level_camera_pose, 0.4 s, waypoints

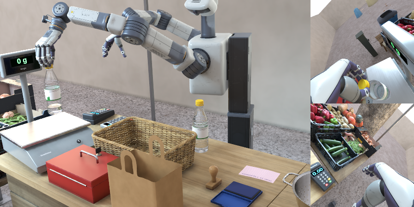R -239 395 2004, 0 100 0, -94 0 35, 96, tips 15 -12 123, 21 106 124, 4 106 125, -13 107 122, -28 104 102. L -471 329 1580, -1 100 0, 59 1 81, 22, tips 16 -27 124, 22 -61 125, 4 -65 125, -12 -58 122, -28 -60 109. Base. Camera 705, -2 32 95, 100 6 0
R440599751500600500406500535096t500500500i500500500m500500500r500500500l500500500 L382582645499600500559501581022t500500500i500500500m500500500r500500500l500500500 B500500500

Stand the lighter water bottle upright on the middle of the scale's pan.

L377585639499600500566501575007t500482495i499508497m501510496
